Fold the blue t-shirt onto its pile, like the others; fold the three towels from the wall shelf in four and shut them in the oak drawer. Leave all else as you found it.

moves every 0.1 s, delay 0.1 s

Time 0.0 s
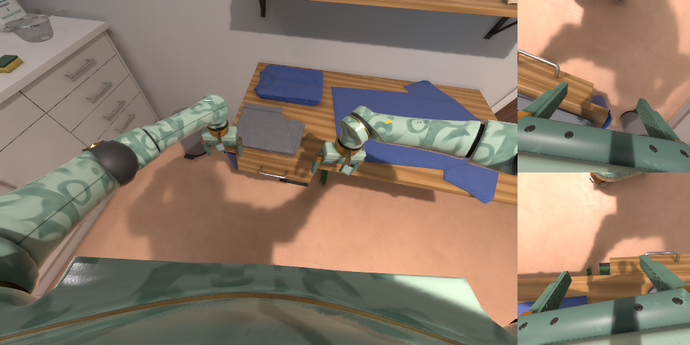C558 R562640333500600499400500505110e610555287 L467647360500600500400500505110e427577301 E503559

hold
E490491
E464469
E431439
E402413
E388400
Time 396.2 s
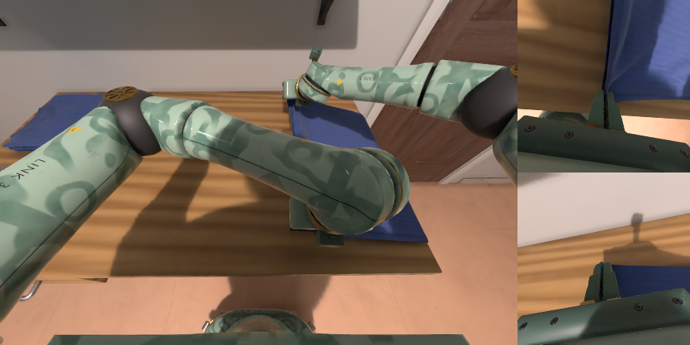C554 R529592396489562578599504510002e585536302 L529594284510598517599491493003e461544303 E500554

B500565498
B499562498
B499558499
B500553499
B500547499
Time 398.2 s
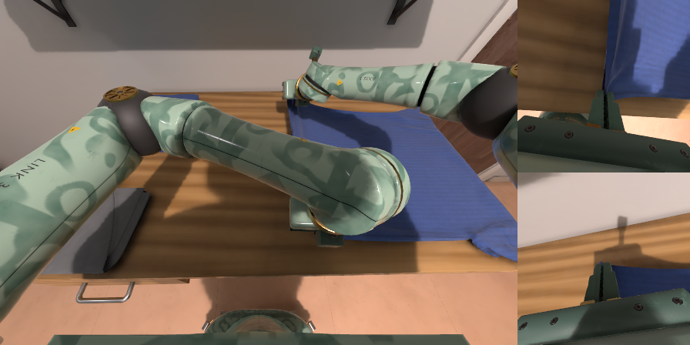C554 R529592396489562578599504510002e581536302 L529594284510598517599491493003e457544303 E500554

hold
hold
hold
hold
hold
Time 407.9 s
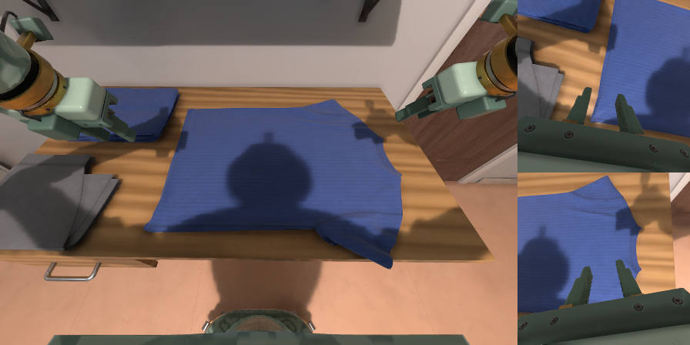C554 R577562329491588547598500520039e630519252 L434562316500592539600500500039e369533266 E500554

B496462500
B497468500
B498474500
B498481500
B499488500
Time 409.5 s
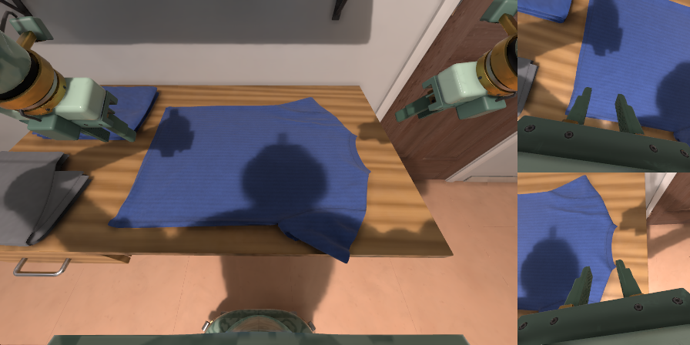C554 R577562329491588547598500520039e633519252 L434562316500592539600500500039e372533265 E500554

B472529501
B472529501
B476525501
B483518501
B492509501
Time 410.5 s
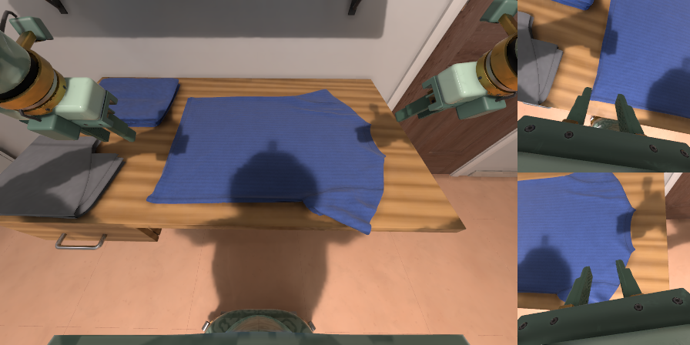C554 R577562329491588547598500520039e633519252 L434562316500592539600500500039e371533265 E500554

hold
R498506494498494498500 L500506498499493499500
R496513489497488496500 L500513497497486497500
R496516487497485495500 L500515497496483497500
R496516487496485495500 L500515496496483497500
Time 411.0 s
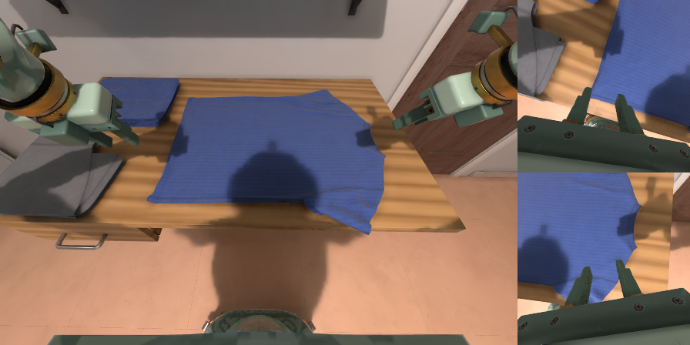C554 R576566326489589543595497531039e633520251 L434566315498593536599497514039e372533266 E500554

R495515487496485496500 L500515496497483497500
R495516487496485496500 L500515496497483497500
R496516487496486495500 L500515496497483497500
R496515487496486495500 L500515496496483496500
R496515487496485495500 L500515496496483496500
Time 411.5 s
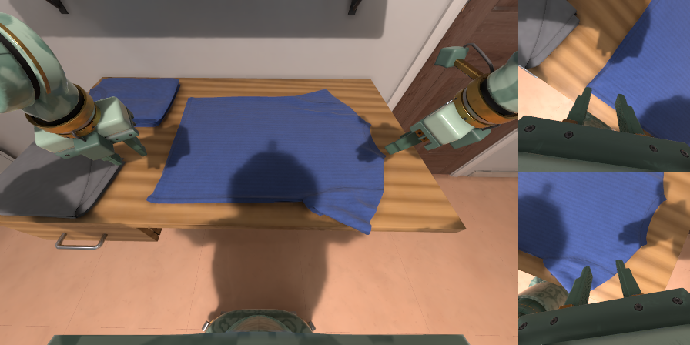C554 R573575319486593533582492556039e634522251 L434575314493596529589493545039e373534268 E500554

R496515487496485495500 L500515496497483497500
R496515487496486496500 L501515496497484497500
R496516487496486496500 L501515496496483497500
R496516487496485495500 L500514496496483497500
R496515487496485495500 L500514496497483497500
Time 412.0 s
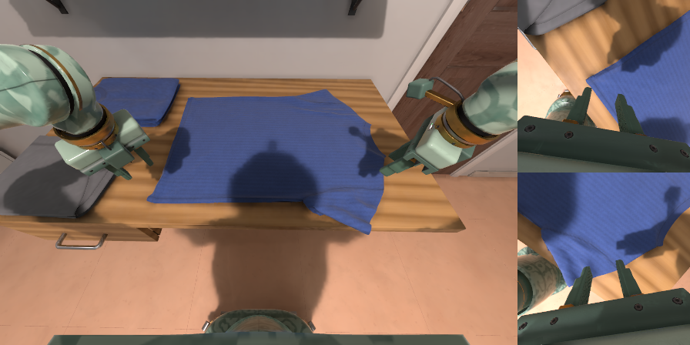C554 R571583312487597522563491577039e633523252 L434583312491598519570492571039e374536270 E500554

R496515487496485495500 L501515496497483496500
R497515487496486496500 L501515496497484496500
R497515487496486496500 L501515496496484497500
R497515487496486495500 L501515496496483497500
R497515488497485495500e497502510 L501515496497483497500
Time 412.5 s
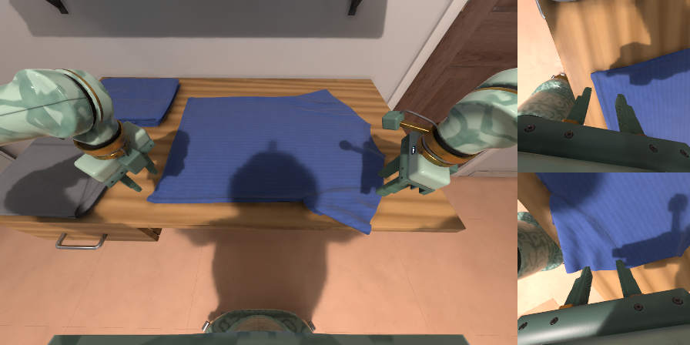C554 R569592305490599512538493592039e632523256 L435592310493599510543494590039e375538271 E500554

R497515488496485495500e497507509 L501514496497483497500
R497515487496486496500 L501514496497484496500
R497514488496486496500 L501514496497484496500
R497514487496485495500 L501515496496483497500
R497514488497486495500 L501514497496484497500
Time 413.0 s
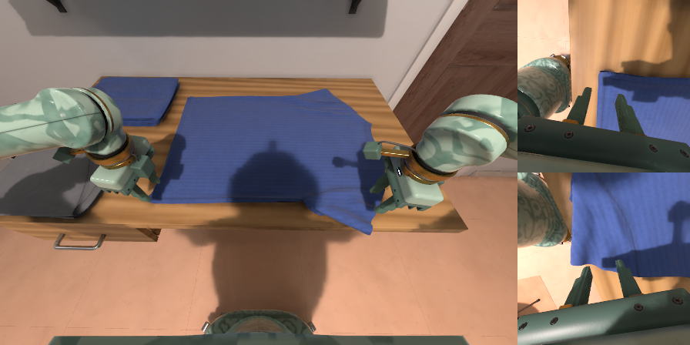C554 R568599298497600503510498599039e630524261 L435599308498600503512498599039e374541270 E500554

R498509493498492497500 L501508498498490498500
hold
hold
hold
L500500500
hold
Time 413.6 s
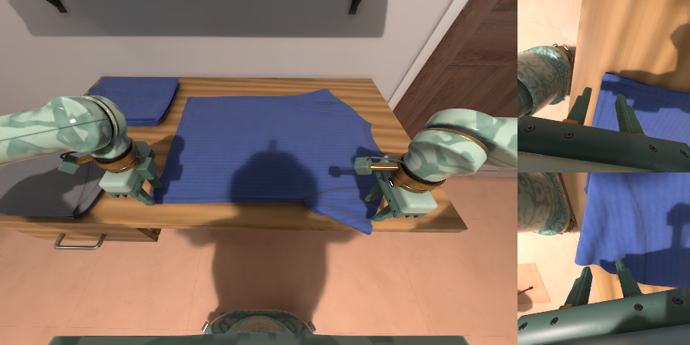C554 R567602295501600500500500600039e628524265 L436602307500600500500500600039e374542270 E500554

R500500499
hold
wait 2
R495510500 L502511501
R490519500 L504521503
R493515500 L504516502
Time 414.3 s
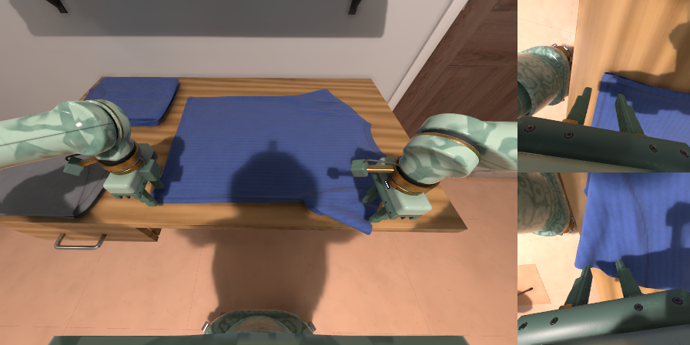C554 R565606295501600500500500600039e627525266 L436605308500600500500500600039e375543270 E500554

hold
L500499499
hold
R499500500 L500500500
hold
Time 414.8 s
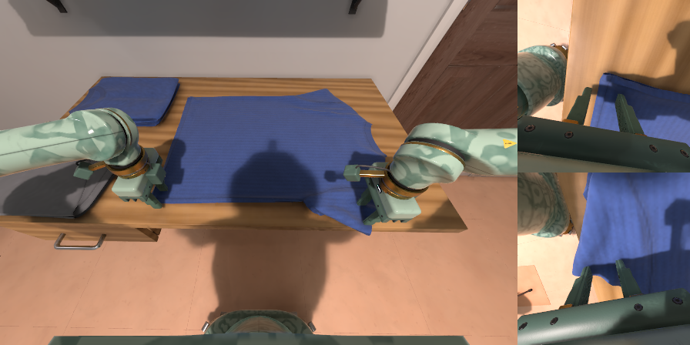C554 R564608295501600500500500600039e626526269 L437608308500600500500500600039e376546271 E500554

hold
R500503499 L500502500
R501507500 L500506500
R501509500 L500508499
R500508499 L500507499
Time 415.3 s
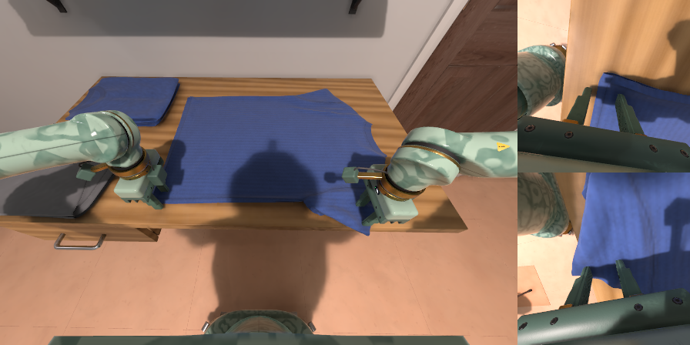C554 R564610295501600500500500600039e626527269 L437610308500600500500500600039e376546271 E500554

R500505499500500500497
R500503500500500500490
L500503500
R501503501501500500509
hold
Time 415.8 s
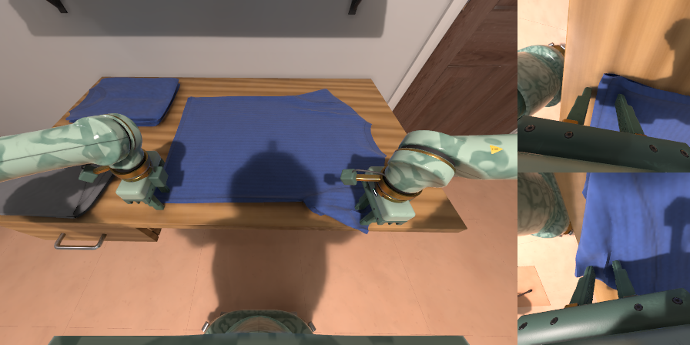C554 R564611295500600499500501600029e625528270 L437611308500600501500499600039e376547271 E500554

hold
R500503500500500500500
hold
hold
hold
R500502501500500500492 L500502500499500500493
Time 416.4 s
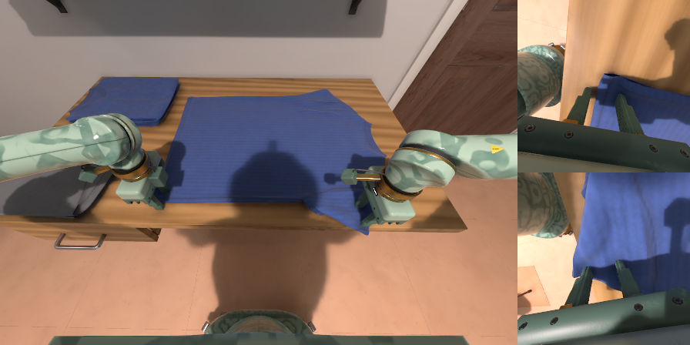C554 R564611296500600500500500600038e626528270 L437611308500600501500499600039e376547271 E500554

R500502502500500500490 L500502501499500500486
R501502503501500500493 L500502502
R501502503501500500490 L500502502499500500492
R501502503 L500502503
R500502504501500500492 L500502503500500500494
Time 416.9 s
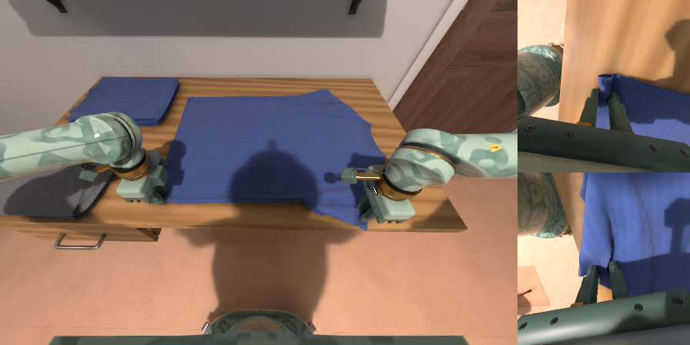C554 R564611296500600499500501600019e625528270 L437611309500600500500500600017e376547272 E500554

R500502504 L500502503
R500502503500500499496 L500502502499500500496
R500502503 L500502502
R500502503 L500502502500500500495
R501502504501500500495 L500502503
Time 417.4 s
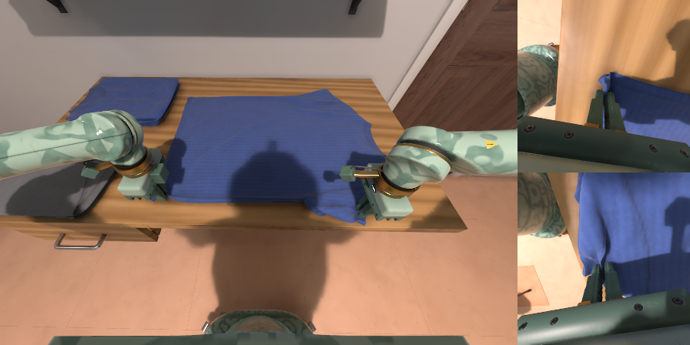C554 R564611298500600499500501600006e625527271 L437611310500600500500500600005e377547272 E500554

L500502503
hold
R500500501 L500501500
R500493499 L500493498
R500485496 L500485495
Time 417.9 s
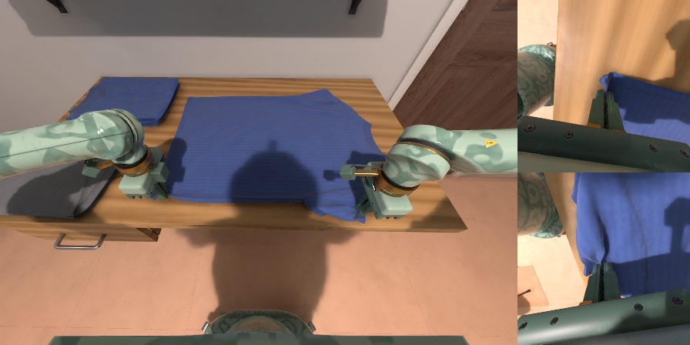C554 R564611298500600500500500600004e625527271 L437611311500600500500500600003e377547273 E500554

R500487495 L500487496
L500495498
hold
hold
hold
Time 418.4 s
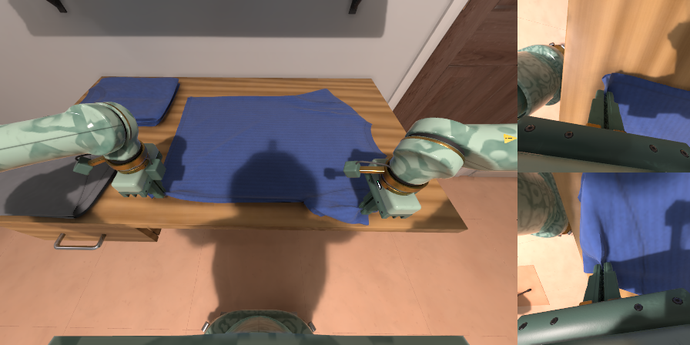C554 R564607297500600500500500600004e626526269 L437607310500600500500500600003e376545272 E500554

R500501492498500500500 L500500491
R500502485497500500500 L500502484
R500502482496500500500 L500502481
R500502481496500500500 L500502480
R500502482496500500500 L500502481499500500500
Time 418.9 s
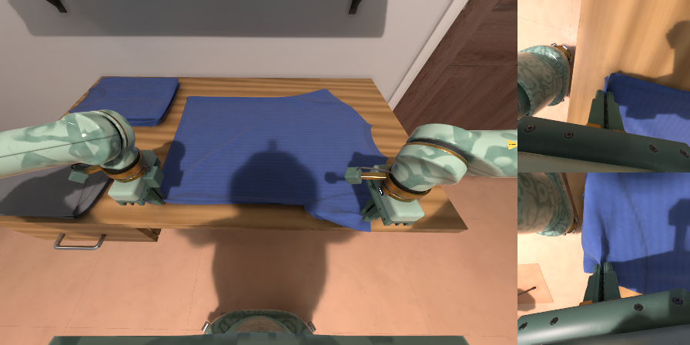C554 R564608292500600496500504600004e627526268 L437607305500600501500499600003e374545269 E500554

R500501482496500500500 L500502481
R500502481495500500500e504506495 L500502481
R500502482496500500500e504510494 L500502482
R500501489497500500500e504506496 L500501489
hold
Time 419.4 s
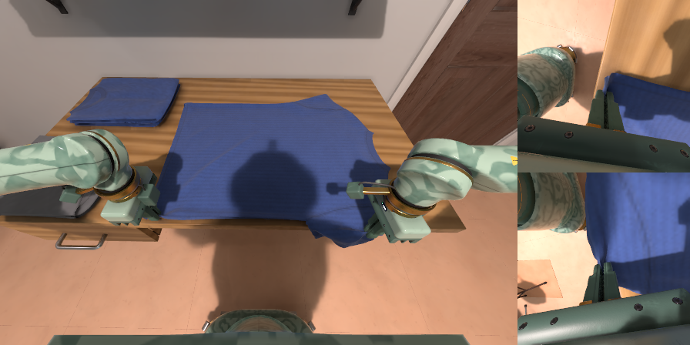C554 R564610283500599489500511599004e628531266 L437610295500600500500500600003e372546265 E500554

hold
hold
L500499499
hold
hold
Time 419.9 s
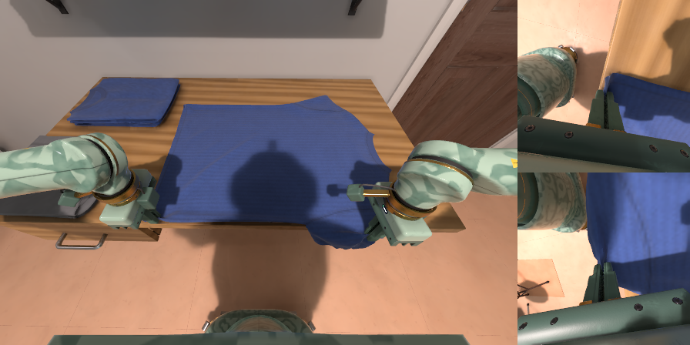C554 R564610282500599488500512599004e628531266 L437610294500600500500500600003e372546265 E500554

hold
hold
hold
hold
hold
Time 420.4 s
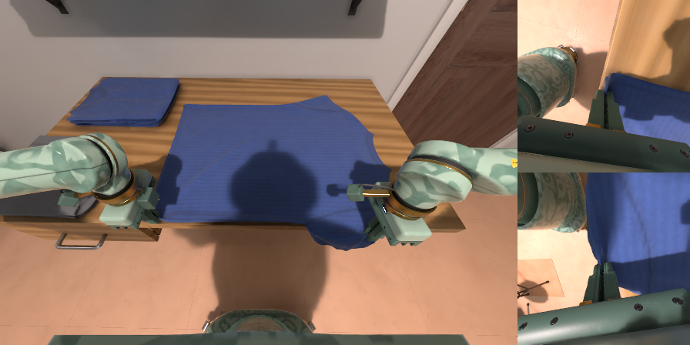C554 R564610282500599488500512599004e628531266 L437610294500600500500500600003e372546265 E500554

hold
hold
hold
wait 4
R500491508 L500494505498500500500
R500483516498500500500 L500488511496500500500
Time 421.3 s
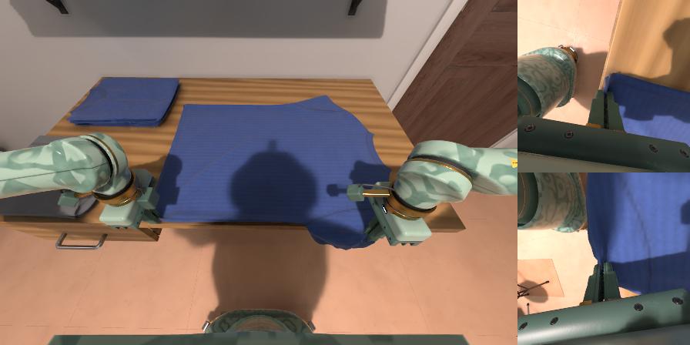C554 R564609282500599487500513599004e628531266 L437609294500600499500501600003e372546265 E500554

R500480519497500500500 L500486513495500500500
R500479519497500500500 L500486513495500500500
R500479518497500500500 L500486513495500500500
R500479518497500500500 L500486513496500500500
R500480518498500500500 L500487513496500500500
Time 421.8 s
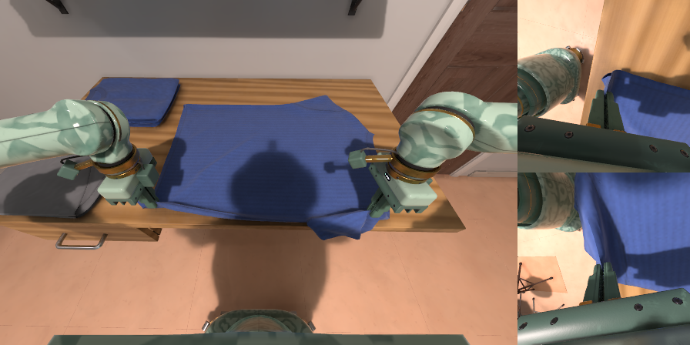C554 R564599293500598483500517598004e626526269 L437602302500599490500510599002e375543270 E500554

R500480518498500500500 L500487513495500500500
R500486519496500500500 L500490513494500500500
R500492520495500500500 L500494514494500500500
R500495520495500500500 L500496514494500500500
R500494519496500500500 L500496514494500500500
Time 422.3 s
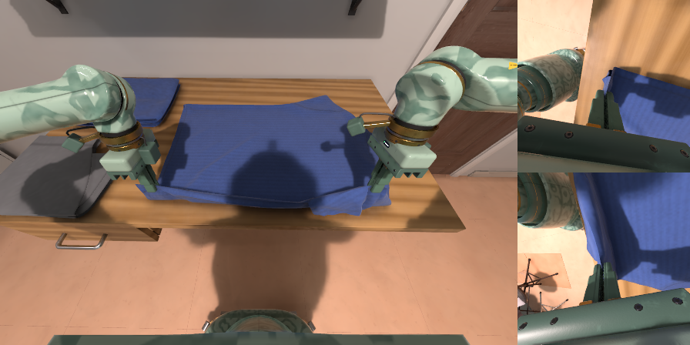C554 R564591304500597476500524597004e621521274 L437597309500598480500520598002e379540276 E500554

R500494519496500500500 L500496513494500500500
R500494519495500500500 L500496513494500501500
R500495520495500500500 L500496514494500501500
R500496520495500500500 L500497514494500500500
R500503520496500500500 L500502513494500500500
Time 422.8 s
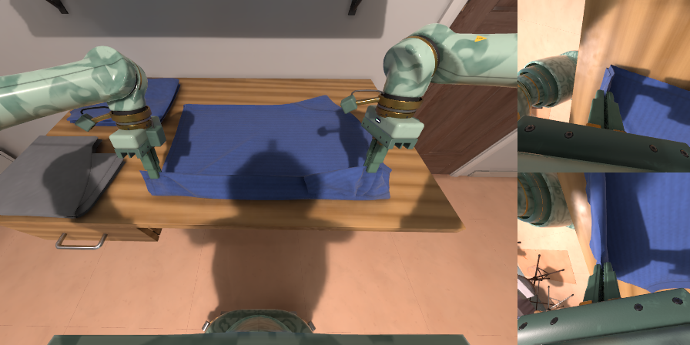C554 R564588315500594467500533594004e614519281 L437595317500595468500532595002e385538283 E500554

R500511520496500500500 L500507513495500500500
R500515520496500500500 L500510513496500500500
R500515521496500500500 L500510513496500500500
R500515520496500500500 L500510513496500500500
R500515520496500500500 L500510513496500500500
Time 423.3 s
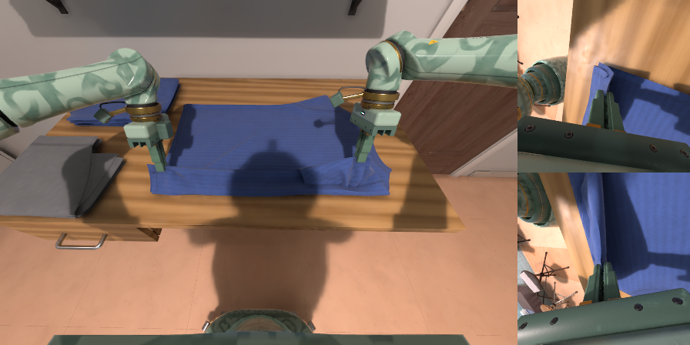C554 R564595326500591459500541591004e604522290 L437599324500591459500541591002e393540289 E500554

R500515521496500500500 L500510513496500500500
R500515521496500499500 L500509513496500500500
R501515521496500499500 L500509513496500500500
R501515521496500500500 L500509513497500501500
R500515521496500500500 L500510513497500501500
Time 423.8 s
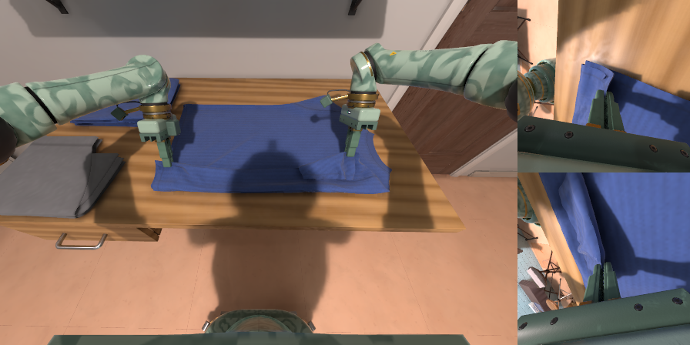C554 R565603338500587451501549587004e590530299 L437605332500587451500549587002e402543295 E500554

R500513519497499500500 L500509512496500500500
R499508512 L500505507
L500501502
hold
hold
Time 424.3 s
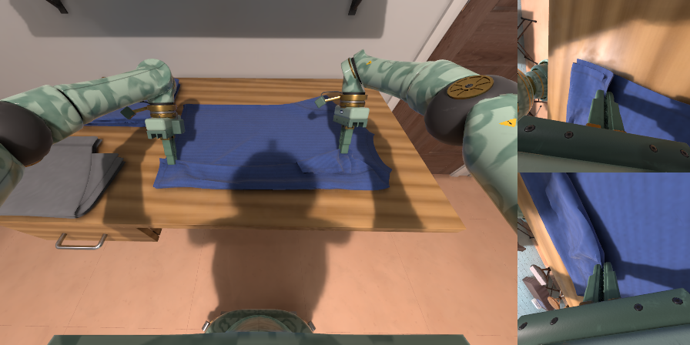C554 R564608345500585448500552585004e573541304 L437608336500585448500552585002e411546299 E500554

hold
hold
R501504505505500500500 L501503505503500500500
R501509510510501500512 L501506511505500500513
R500506509509501500500 L501505510
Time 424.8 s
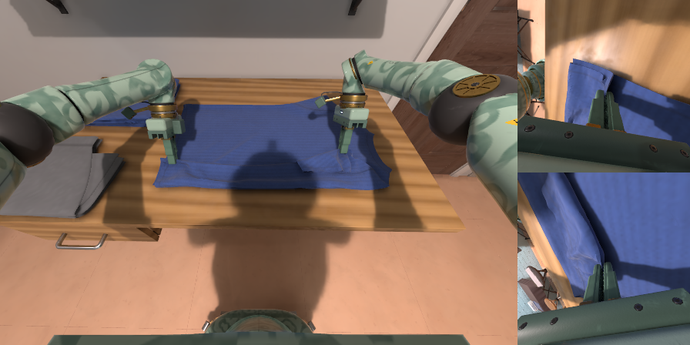C554 R565609346500588452500548588004e574540304 L437609338500587450500550587004e411547299 E500554

R499501506506500500515 L500502506502501500509
R499499504 L500502504
R500500504501500500509 L500503504500500500510
R501501504 L500503504
R500501504 L499505504
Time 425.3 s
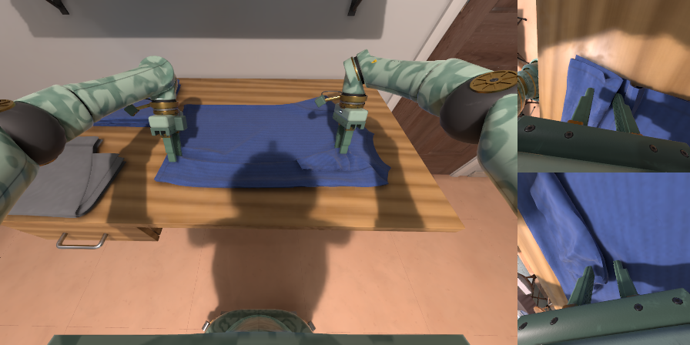C554 R564610350500591459500541591032e577539304 L437609342500588452501548588031e414547301 E500554

hold
R500499502 L499503500500500500504
R500491502502500500500 L499495501502500500500
R500482502505500500504 L499486503503500500503
R500476501506500500500 L500478503504500500500
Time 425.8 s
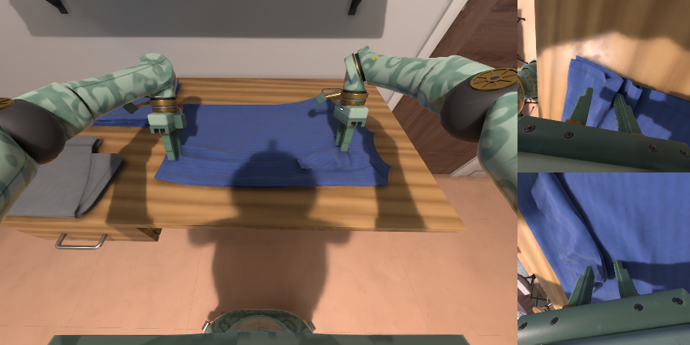C554 R565608350500592461500539592033e577538303 L437607342500589454501546589037e415547300 E500554

R500475501505500500504 L501475502505500500500
R500477502505500500500 L500477503505500500500
R500479502505500500500 L499479503504499500500
R500486500503500500500 L501486501
L500495500
